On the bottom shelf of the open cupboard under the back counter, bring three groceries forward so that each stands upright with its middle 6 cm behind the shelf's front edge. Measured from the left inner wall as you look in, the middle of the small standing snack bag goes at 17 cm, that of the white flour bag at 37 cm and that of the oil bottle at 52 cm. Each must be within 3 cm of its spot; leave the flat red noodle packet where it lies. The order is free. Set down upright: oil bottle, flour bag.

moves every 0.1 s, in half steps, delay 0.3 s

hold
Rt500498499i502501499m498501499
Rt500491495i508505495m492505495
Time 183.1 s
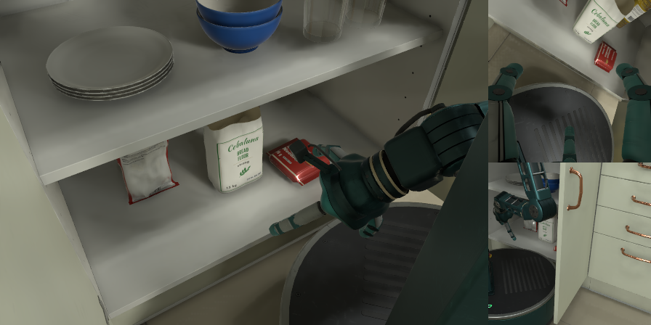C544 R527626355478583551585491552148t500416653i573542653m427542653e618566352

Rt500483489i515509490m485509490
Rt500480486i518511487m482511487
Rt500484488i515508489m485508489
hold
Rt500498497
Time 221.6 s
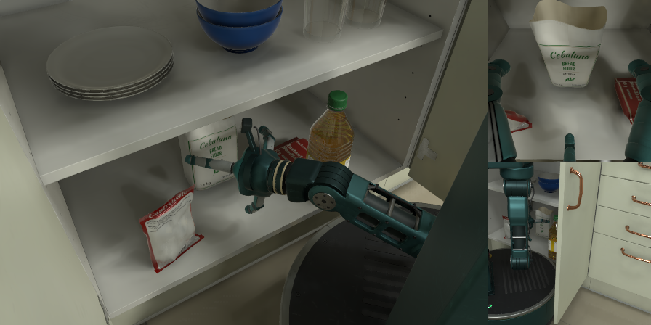C544 R492652403458556572589542520148t500403644i584548645m416548645e591638338

R470514550
R469514551
R469514547
R475512539
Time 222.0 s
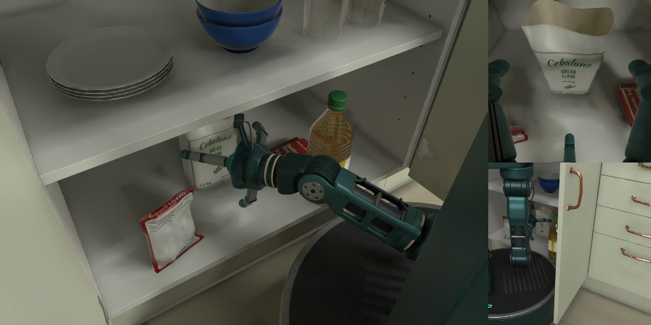C544 R488654410458556572589541520148t500403644i584548645m416548645e586638340

R481508533
R486506524
R490504518
R494502508
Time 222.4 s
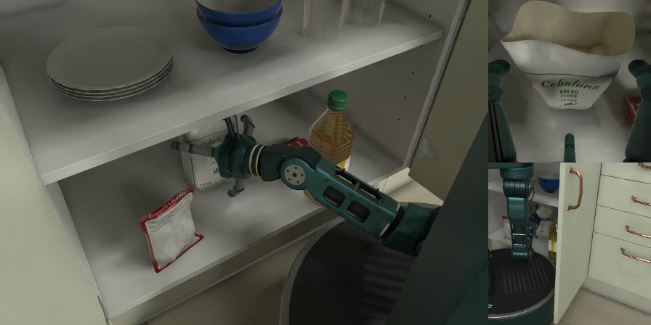C544 R482657419458556572589541520148t500403644i584548645m416548645e578638345

hold
hold
hold
Rt500506504i495497504m505497504
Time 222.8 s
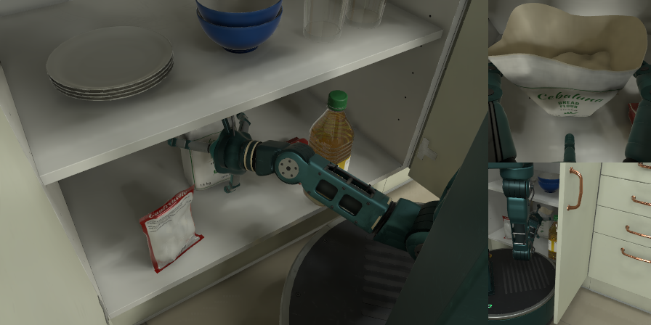C544 R480658423458556572589541520148t500403644i584548645m416548645e574638347

Rt500512508i490494507m510494507
Rt500512507i489494507m511494507
Rt500497498i500500499m511494504
Ri502501499m510494502
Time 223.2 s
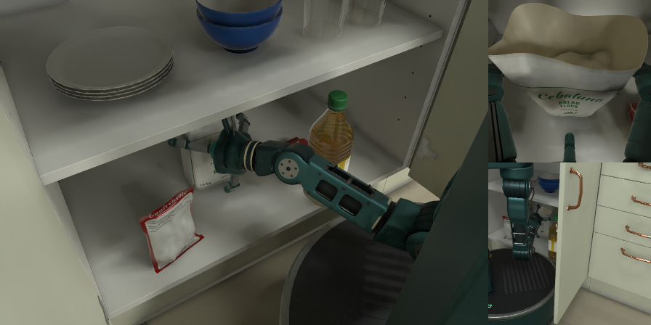C544 R480658422458556572589541520148t500406647i581547647m418547647e574638347

Rm510494500
Rm510494500
Rt500504502i498499501m501500500
Rt500516507i483490507m512493503
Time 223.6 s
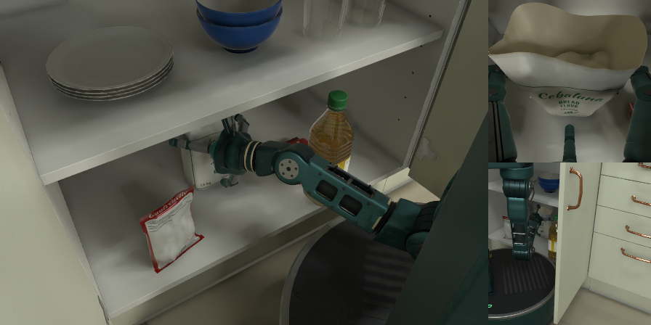C544 R480658422458555572589541520148t500407647i579546648m431540652e574638347

Rt500527509i467481509m528484502
Rt500532507i458476507m539478498
Rt500528505
R500504503498502499500m515492498
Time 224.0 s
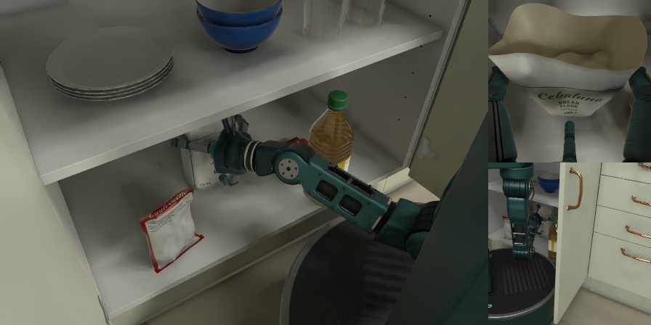C544 R480657422458555572589542520141t500414650i574543651m444533654e574638347

R500504503t500517503i472484503m512493498
Rt500512503i478487504m506496500
Rt500517503i473484503m511494498
Rt500519503m512493498
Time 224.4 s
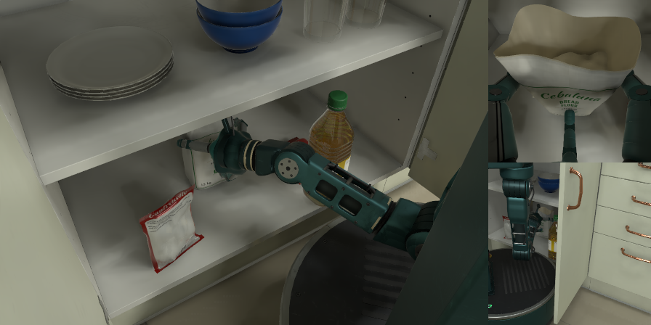C544 R480657422458556571589541520109t500426653i564537653m464521655e574638347

Ri472483503
Ri472483503
hold
hold
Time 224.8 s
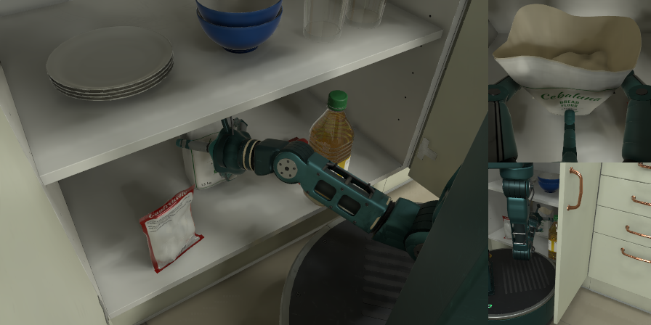C544 R480657422459557571589541519110t500425653i564537653m465520655e574638348

R499496502i473483503m511493499
R500486503i473483503m511493499
R500478503i473483503m511492498
R499472502i473483503m510493498
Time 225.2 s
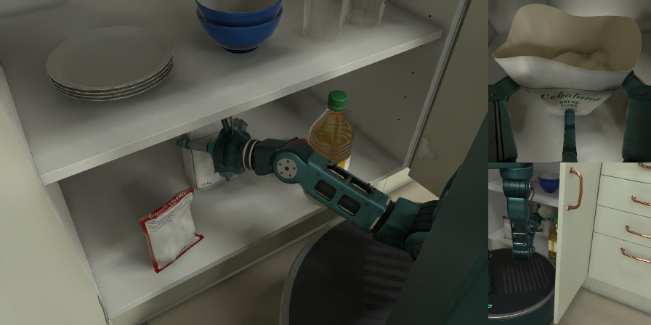C544 R480657422459557571589541519110t500425653i563537653m465520655e574638348

R499472502i474483503m509493498
Ri474483502m509493498
Ri474483502m508493498
R500480497t500517503i474482502m508493498
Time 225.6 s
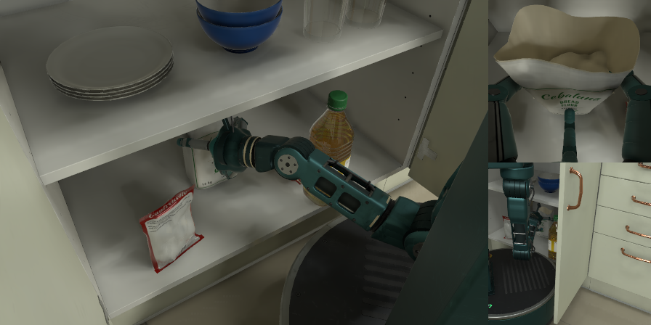C544 R481657422459558570590540519108t500425653i563536654m466520655e574638348

R500480497505500503500i475482502m508493498
R501484498507500505500i475482502m508493498
R501492498i475482503m508493499
Ri476482503m508493499
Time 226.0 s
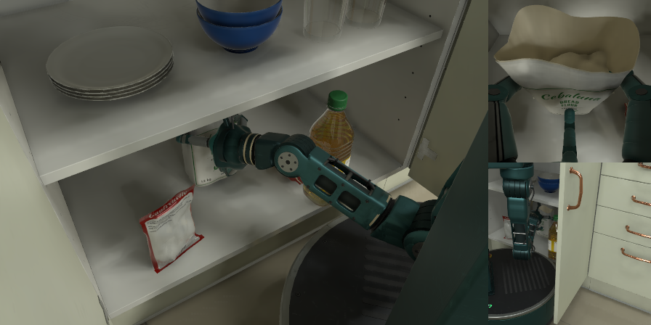C544 R480654423459557571589541519108t500425653i563536654m466520655e574638348

R503490495i476482503m507493499
R514490480i476482502m507493498
R529490462i476482502m507493498
R543492445503502502500i476482503m507493499
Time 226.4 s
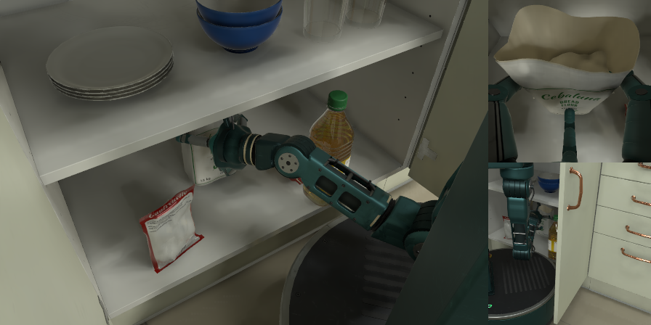C544 R480654422458556571589541519108t500425653i563536654m466520656e574638348

R552490436i477481503m507492499
R559492429i477481503m506492499
R562490429i477481503m506492499
R563490434i477481503m506492499
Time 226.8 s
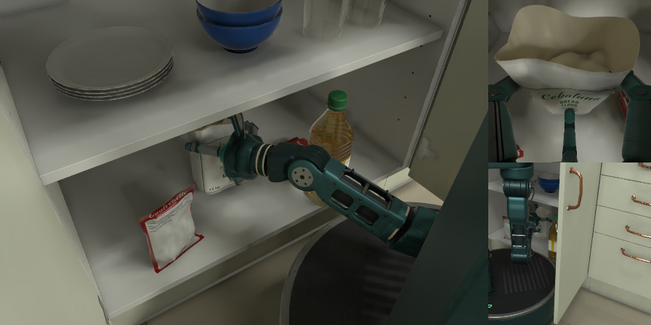C544 R486654416459556572589541519108t500425653i563536654m466520656e581638343

R560490439i477481503m506492499
R550494452t500516503i477481503m506492499
R537498465505498503500i478481503m506492499
R524502480i478481503m505492499
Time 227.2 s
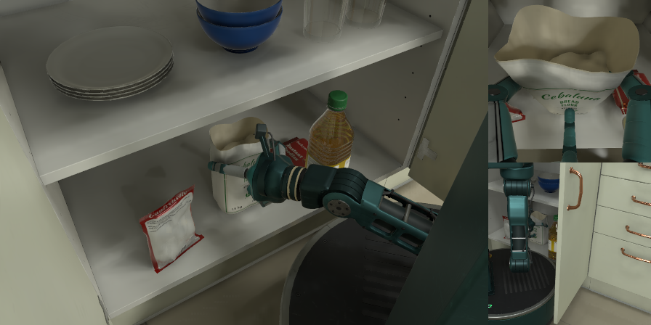C544 R499654401459556572589541519108t500425653i563536654m466520656e597637335

R511508491i478481503m505492499
R504506498i478481503m505492499
R503504500i478481503m505493499
R502502501502500501500i478481502m505493499
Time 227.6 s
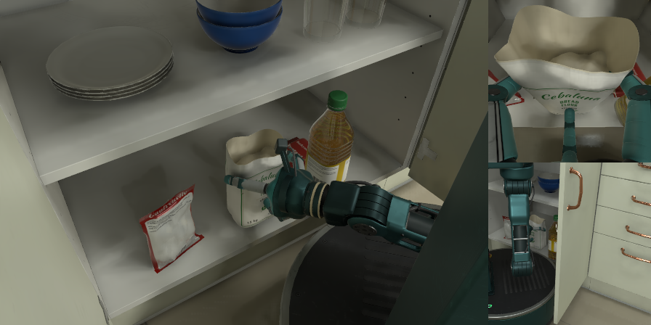C544 R507656393458556572589541519108t500425653i563536654m466520656e609633333

R502502501i478481502m504493499
Ri479480502m504493499
Ri479480503m504494500
R503508502499500502500t500512503i483486503m503495500
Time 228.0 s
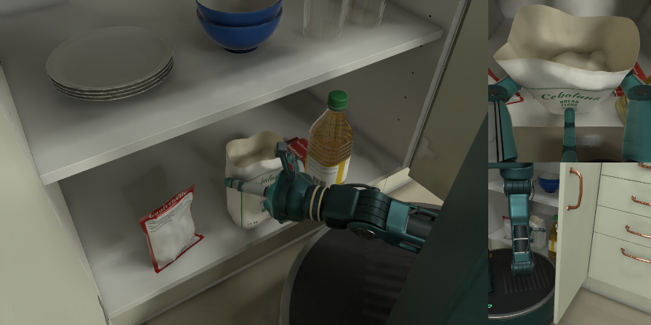C544 R507657392459556572589541520108t500425653i563536653m466520656e609633333

R503506502t500504502i495495502m501498500
R503504502t500499500i500500501m499500500
Ri500500501m498501500
R504502501t500501500i500500501m497502499
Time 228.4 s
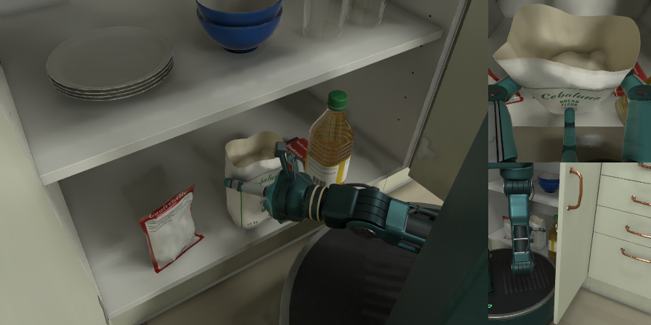C544 R507657392459556572589541520109t500424653i564537653m467519656e609633333

R504500501t500501501i499500501
R503496500t500500501i502501501m495503499
R505484493t500497501i508504498m489506498
R509468487t500495500i513508494m482510498
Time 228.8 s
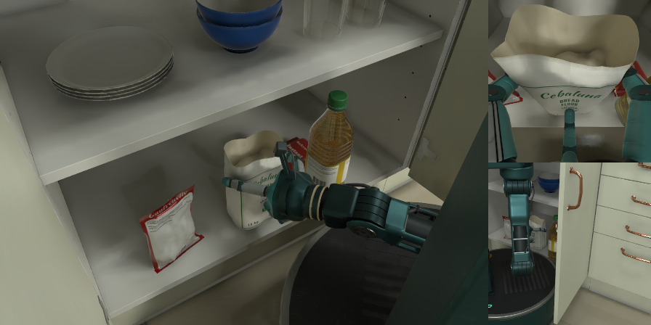C544 R507657393459556572589541520117t500419652i569540653m465520655e609634333

R515456479t500490495i518510488m477513498
R518450471t500487491i518510486m473515498
R519448469t500487491i509505492m476514496
R517454473t500495498i501501498m484509496
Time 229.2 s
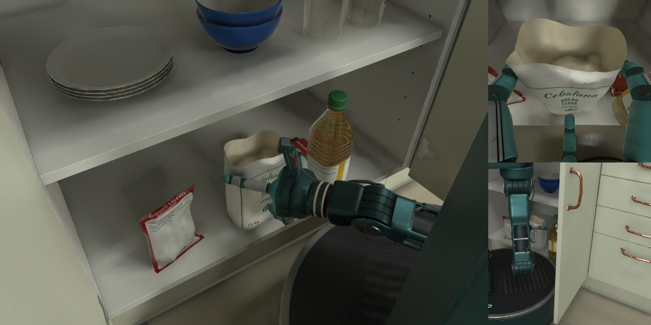C544 R508652391458555572589541520141t500412651i580546649m451529654e610633333

R510472482t500502503i497498502
Rt500507504i496498502
Rt500507504i496498503
Rt500506503i496498503
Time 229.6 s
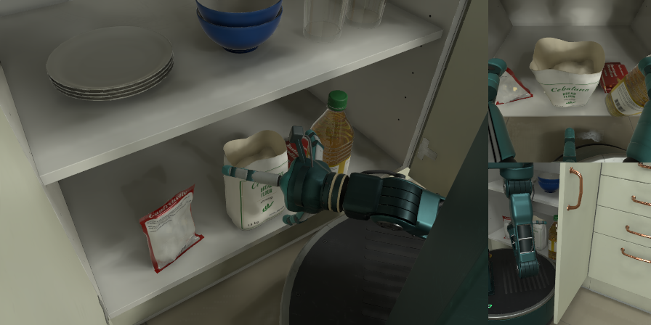C544 R512642385458556572589542520148t500400644i591552640m424544650e615631336

Rt500504502i496498504
Ri496497504
Ri495497503
R498498499i495497503
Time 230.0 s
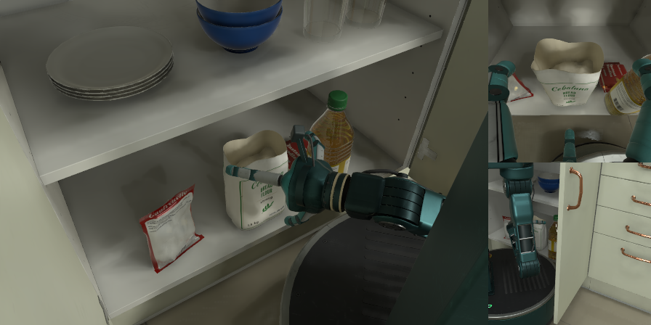C544 R512642385458556572589541520148t500408649i586550643m422545650e615631337

R489488492506494502500i496498503
R477476484513488506500i497498503
R467470470516484509500
R461466458515480510500
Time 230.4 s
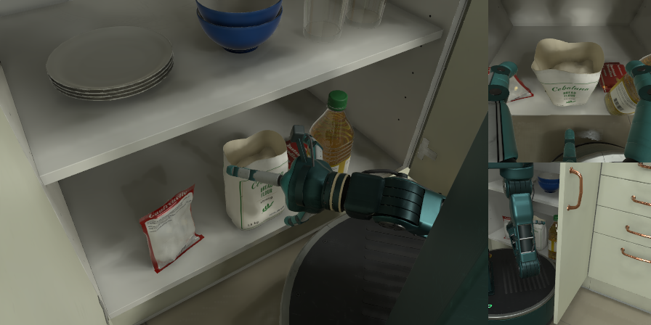C544 R512642385458556572589541520148t500410649i581547647m422545650e615631337

R461462448514476512500
R465458441514474512500
R476460447510478510500
R485468458507482507500
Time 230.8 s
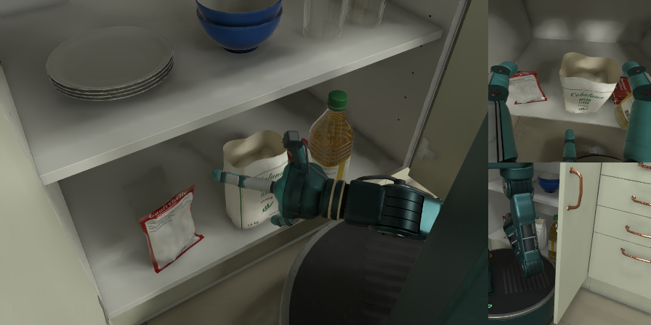C544 R504634377445544571582544536148t500410649i578545649m422545650e614632341

R493482475
R499494492
hold
R500500500
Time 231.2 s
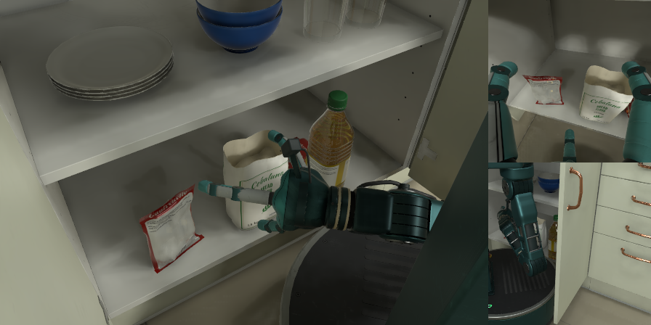C544 R499626367433536565573546551148t500410649i578545649m422545650e614632346

hold
R500500500
hold
hold
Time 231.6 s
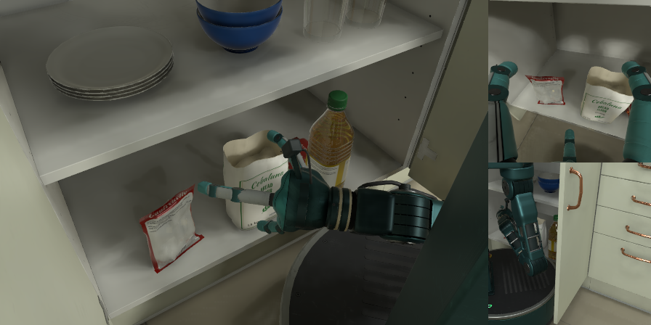C544 R499626366432536564573546551148t500410649i578545649m422545650e614632346

hold
hold
hold
hold
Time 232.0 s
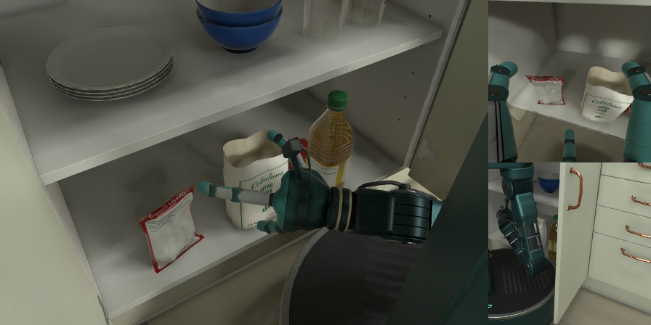C544 R499626366432536564573546551148t500410649i578545649m422545650e614632346

hold
hold
hold
hold
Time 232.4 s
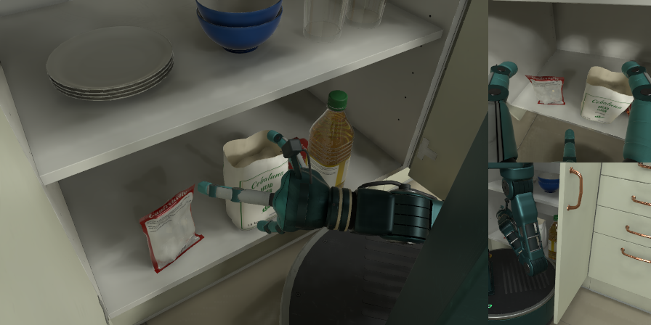C544 R499626366432536564573546551148t500410649i578545649m422545650e614632346

hold
hold
hold
hold
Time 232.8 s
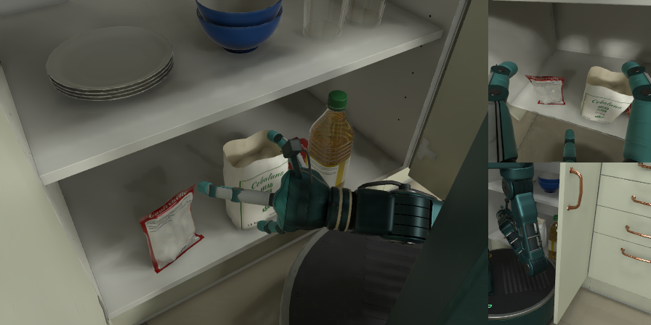C544 R499626366432536564573546551148t500410649i578545649m422545650e614632346

done
